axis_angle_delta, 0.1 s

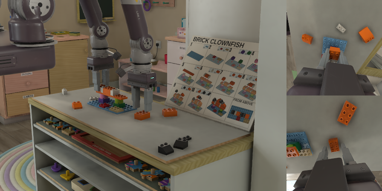R 443 -192 53, 0 0 -100, 14 -99 0, 46. L 441 63 76, 0 0 -100, 100 5 0, 31. Base. Camera -455 -1345 472, 60 76 -25, 79 -62 -1

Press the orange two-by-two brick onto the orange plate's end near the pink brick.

right position: 0.1 0.1 -1.5; rotation: -0.07 -1.00 0.00 0.1
left rotation: 0.31 0.95 0.00 0.1; gripper: 4.6
base: 0.0 0.0 0.0
